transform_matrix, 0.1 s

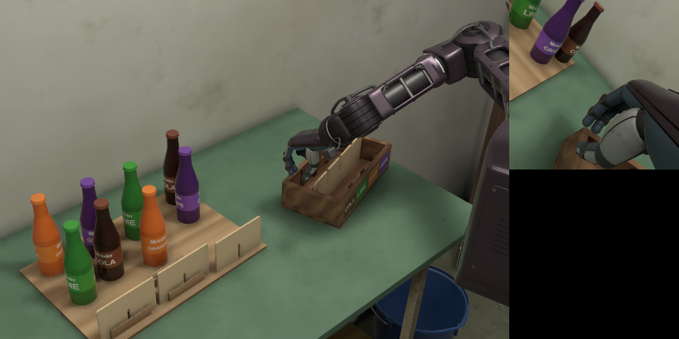R 507 -199 124, 9 -1 -100, 99 -8 9, 16, tips 13 25 104, 20 54 105, 6 54 105, -8 34 55, -18 33 50. Base. Camera -13 789 915, 44 -69 -58, -84 -54 1
matrix: 0.076 0.993 0.093 0.507 0.997 -0.076 -0.008 -0.199 -0.001 0.093 -0.996 0.124; gripper: 0.016; thumb: 0.013 0.025 0.104; index: 0.020 0.054 0.105; middle: 0.006 0.054 0.105; ring: -0.008 0.034 0.055; little: -0.018 0.033 0.050
base: 0.000 0.000 0.000

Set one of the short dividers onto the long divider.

matrix: 0.111 0.990 0.092 0.514 0.994 -0.111 -0.011 -0.144 0.000 0.093 -0.996 0.124; index: 0.020 0.054 0.106
